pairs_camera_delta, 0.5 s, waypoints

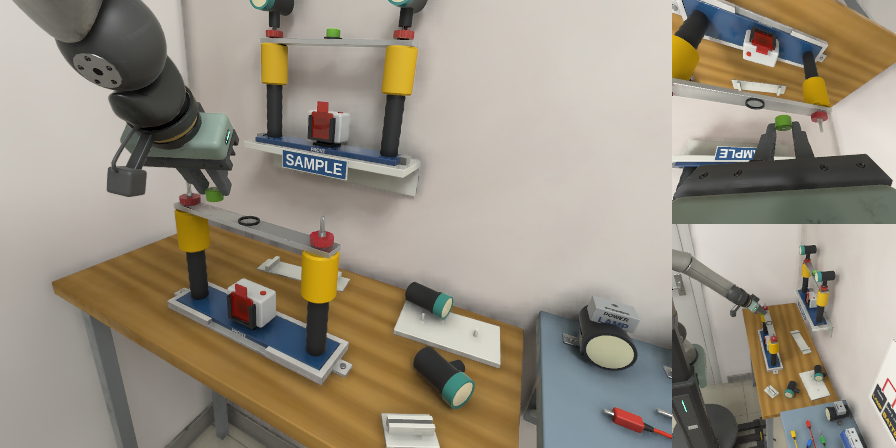R -172 -55 480, 4 42 90, -100 -6 7, 22. Base. Camera 394, 7 -92 -38

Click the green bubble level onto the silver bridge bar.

position x=+47 y=+16 z=+9 rotation rx=+0.5 ry=-0.8 rz=+1.9 grip=-22 | base forward=+0 left=+0 turn_left=+0.0
